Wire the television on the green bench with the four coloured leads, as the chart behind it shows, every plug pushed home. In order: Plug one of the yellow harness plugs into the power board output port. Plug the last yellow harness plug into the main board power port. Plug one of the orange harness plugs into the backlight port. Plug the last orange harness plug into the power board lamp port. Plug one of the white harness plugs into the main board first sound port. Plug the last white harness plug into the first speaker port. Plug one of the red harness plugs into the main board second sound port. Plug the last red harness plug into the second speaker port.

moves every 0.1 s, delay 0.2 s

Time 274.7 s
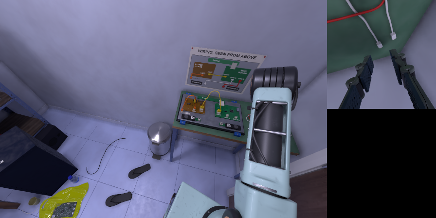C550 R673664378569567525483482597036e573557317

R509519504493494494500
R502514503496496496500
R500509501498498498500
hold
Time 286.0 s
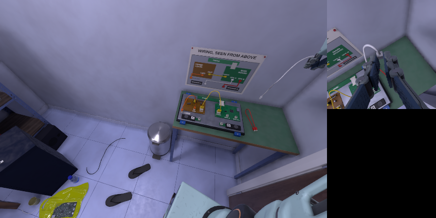C550 R648572367535577554584500446011e568504262

hold
hold
hold
hold
hold
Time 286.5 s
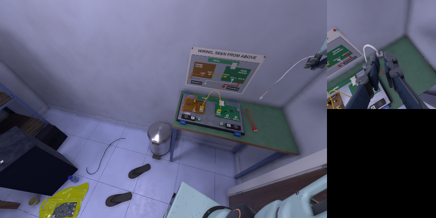C550 R648572367535577554584500446011e568504262

R502502497501501500500
R504505495501502500500
R507510490500503500500
R510516486500505500500
R513522481501507499500
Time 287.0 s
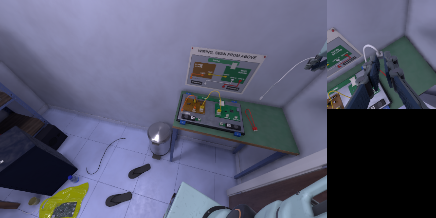C550 R649573365535576554584500445011e568504261

R515527477501508499500
R517535475501509499500
R518543475501509499500
R516548478501508499500
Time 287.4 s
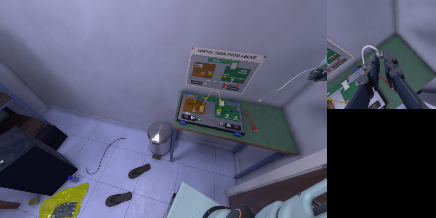C550 R655583358541576551578500437011e568504260

R513551481501507499500
R507552487501504499500
R499551494
R489549502500499500500
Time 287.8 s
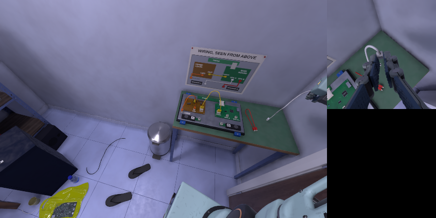C550 R662603348548574547570500428011e572506263

R480546509499496500500
R472541514499494501500
R465538518499492501500
R460533521499490501500
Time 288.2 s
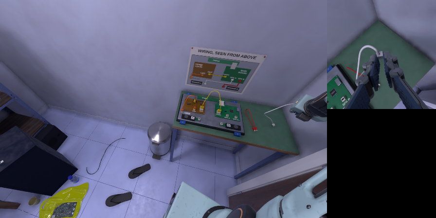C550 R658625348548574548571500429011e580512269

R454529524499488501500
R451526526499488501500
R450525526500488501500
R451525525500487501500
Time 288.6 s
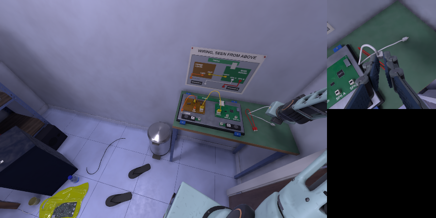C550 R641640357540575553580499440011e583516276

R455525524501487500500
R460525521501488500500
R465524519501488500500
R473520515501490500500
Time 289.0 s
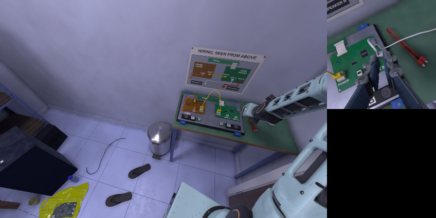C550 R620651368529575559590500456011e584522285

R479518511502492500500
R486514507502493500500
R493511504501495500500
R497507501500496500500
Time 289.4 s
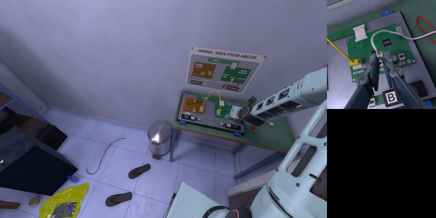C550 R607661375520574564595500470011e587529291

R499505500
hold
hold
R500500500
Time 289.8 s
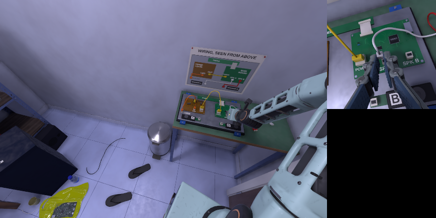C550 R605665376517574566597500476011e590533292

hold
hold
R500501500
R501502499
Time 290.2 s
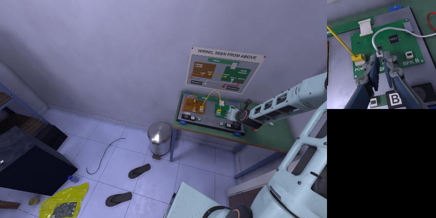C550 R605665376516574566597500476011e590533292

R502504499
R502505499499500500500
R501505499
R500505499499500500500
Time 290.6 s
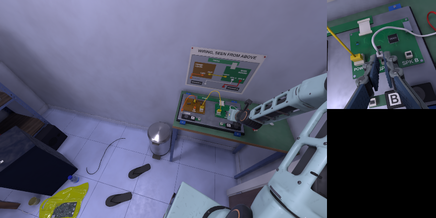C550 R605666375517574566597500476011e591534292

R500505500
R500505500
R500505499
R500506498
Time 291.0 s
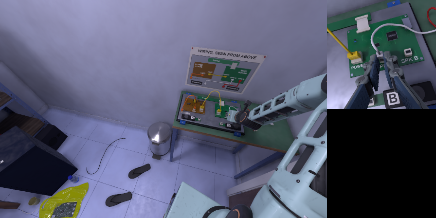C550 R606668375516575565597500476011e591535294

R500508498
R499510498
R499511498
R499512497
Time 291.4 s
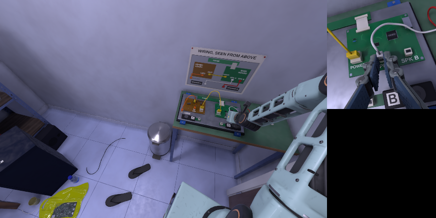C550 R606669375517573566597499476011e592536295

R499513497
R500501500499500500500
R500500500498500501500
hold
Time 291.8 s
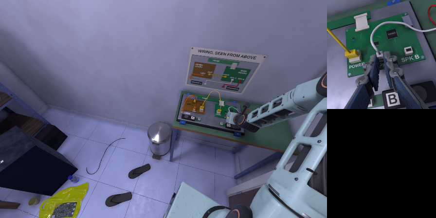C550 R606671375517573567597499476011e592538296

hold
R500501499
hold
hold
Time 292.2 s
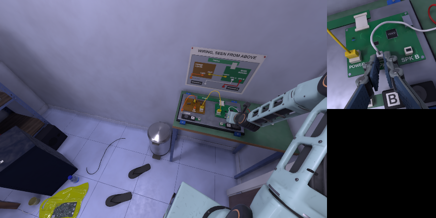C550 R606671375517574565597500476011e592537295

R500501499499500501500
R500501500
R500502500499500500500
hold
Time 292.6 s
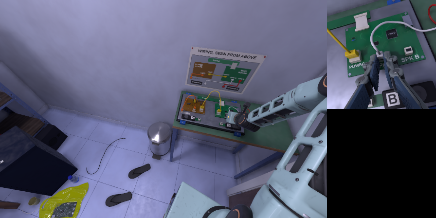C550 R606671375516574565597500476011e592537294

hold
R500505500
R500508500
hold
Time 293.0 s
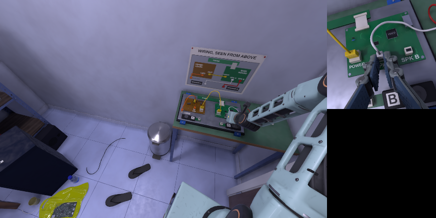C550 R606671375516574565597500476011e592537295

hold
R501501501500500500500
hold
hold
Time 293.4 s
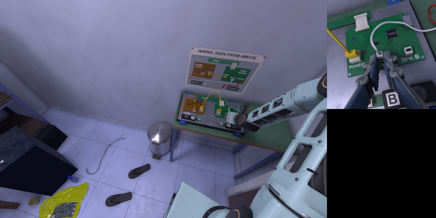C550 R606671375517573566597500476011e592538295

hold
R500500500
hold
hold
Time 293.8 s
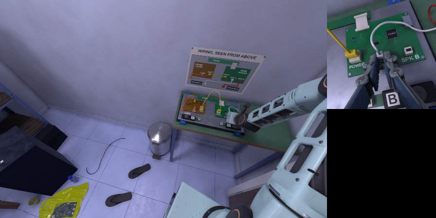C550 R606671375516573566597500476011e593537295

hold
R500500500500500500539
hold
hold
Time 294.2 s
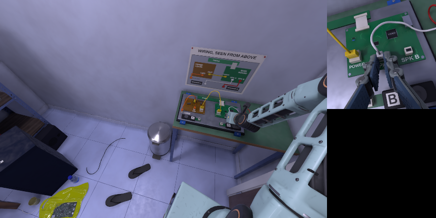C550 R606671375517573566597500476011e592537294

R500500501
hold
hold
hold
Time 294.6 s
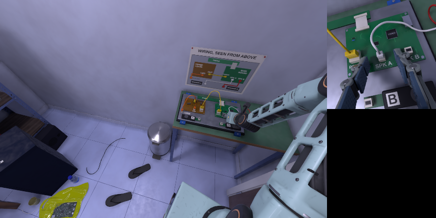C550 R606671375517573566597500476050e592537295

R500501498499500500500
R499503496498500501500
R498500492498500500500
R498493488
R500486485496498498500
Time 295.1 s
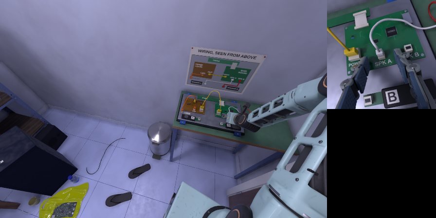C550 R605671374516575565597500476050e592537294

R505484482493496496500
R510484484488494493500
R516485486484493490500
R520485489481491489500
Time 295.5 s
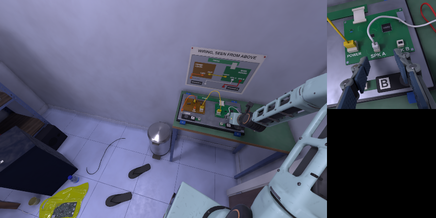C550 R606666367517579559598494480050e589530291

R523486491479490489500
R526486492477489490500
R525488493477488490500
R527492494477488491500
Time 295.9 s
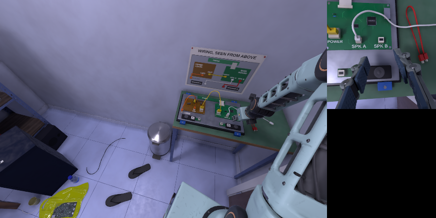C550 R615659362523589538597475500050e576523292

R528496496477488492500
R529500498477488493500
R531503499477487494500
R531506500477487495500
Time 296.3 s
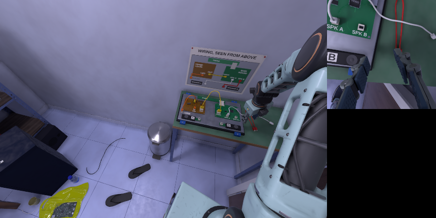C550 R627655360530595511591468527050e571526297

R531508500477487496500
R531508501477488497500
R531507501477488498500
R528507500479490499500
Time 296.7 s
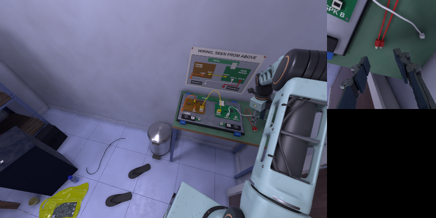C550 R641658360536592484581478555050e576541307

R523506500483492500500
R517505500488494500500
R511503500492496500500
R506501500
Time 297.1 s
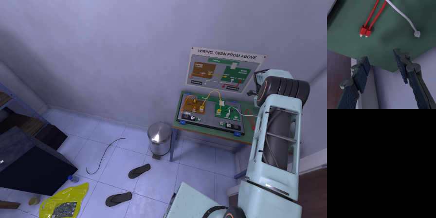C550 R652660360540584463572496570050e582564315

R502501500499499499500
hold
hold
R501500501500500500485
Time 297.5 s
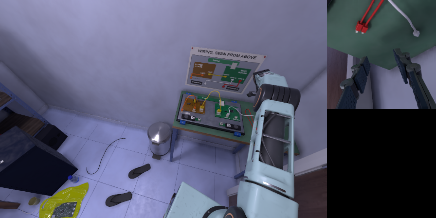C550 R654661360541582460570500572050e584572316

R505499503501498500500
R511500506502496499500
R520499510503492497500
R529500514504489495500
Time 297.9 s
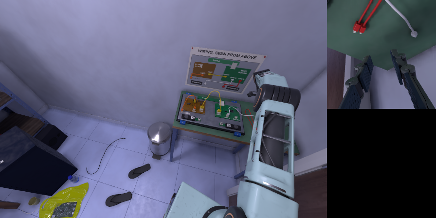C550 R655661360542582461568499573035e584572316

R533504516505488495500
R531509515504488495500
R523515511503490495500
R514520507502494496500
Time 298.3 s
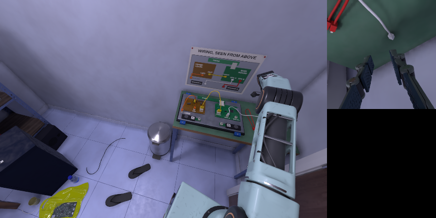C550 R667662367553581473556491583035e587573315

R509522503502497498500
R505519502501498499500
R502513501
R501509501
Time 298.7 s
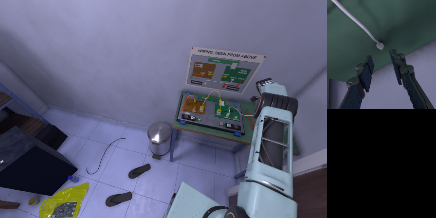C550 R673670369558579479548487587035e588580315

hold
R500501500
hold
hold
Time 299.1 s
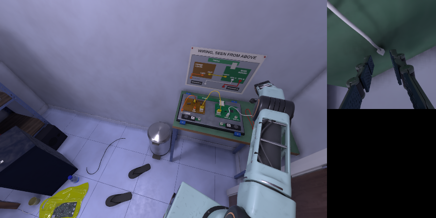C550 R674674369558579480548487587035e589583315

R500501500500500500490
R501502500501499500500
R501503500
R501503500500500501500
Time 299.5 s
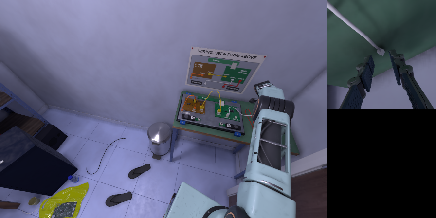C550 R674674369558579480547487587028e589583315

R501504501500500501500
R502504501
R502504501
R501504500
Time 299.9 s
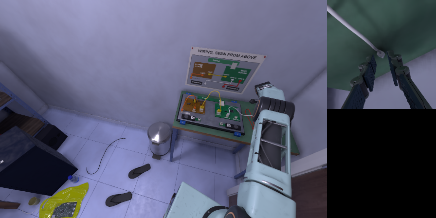C550 R674675369558579481547487587025e589584315

R501504500
R502504500
R502504500
R502504501
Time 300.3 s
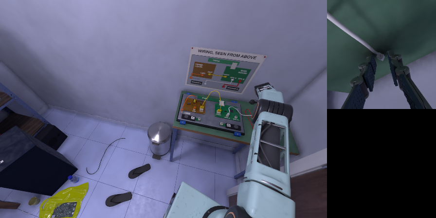C550 R675677370558579481547486587025e590587315

R500500500
hold
hold
hold
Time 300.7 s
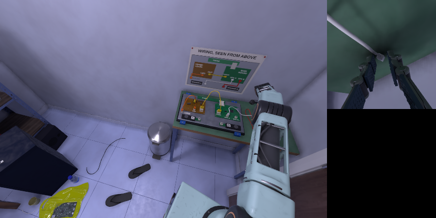C550 R675677370558580481547487587025e590588315

hold
hold
R500500500500500500475
hold
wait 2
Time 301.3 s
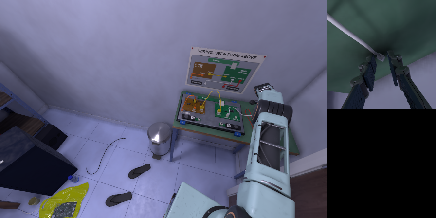C550 R675677370558579481547487587023e590588315

hold
hold
hold
hold
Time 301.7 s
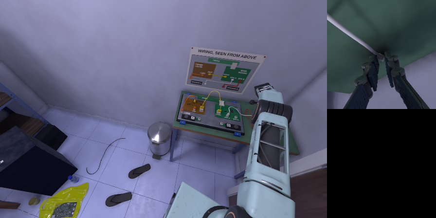C550 R675677370558579481547487587014e590588315

R501498500501500501500
R500494500502500501500
R495489499503501502500
R488484498505502504500
R478479496507502506500
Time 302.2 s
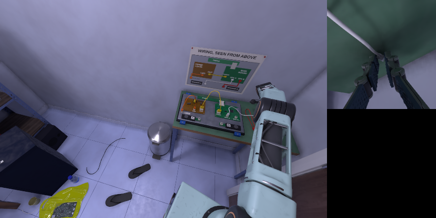C550 R675676370557580483547485587014e590585315

R468475494509503507500
R458474493510504509500
R451475492510505510500
R450476492510505511500
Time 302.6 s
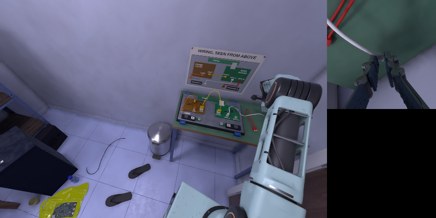C550 R664666368549587491552479583014e587563312

R450478493510505511500
R449480494511506512500
R447482496511506513500
R447485498511506513500
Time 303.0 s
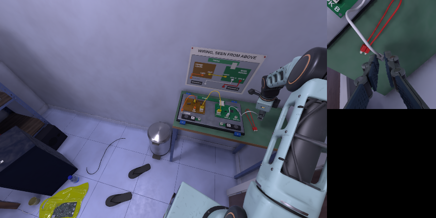C550 R642656364536593503561474575014e581539303

R447488499511506514500
R447490501511506514500
R448492502510505514500
R446497503510505514500
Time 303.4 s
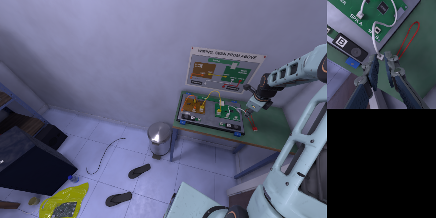C550 R619649363519597518573474564014e578524292

R447503504510505514500
R449509505509505513500
R450514507508504513500
R449517508507504513500
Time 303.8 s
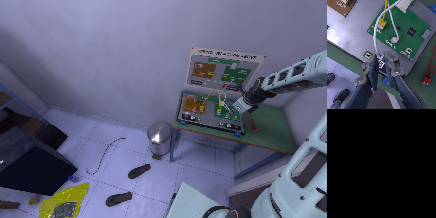C550 R596649365502595532582480554014e578518284

R449519508507504512500
R453519508508504512500
R457520507507504512500
R468517505506503510500
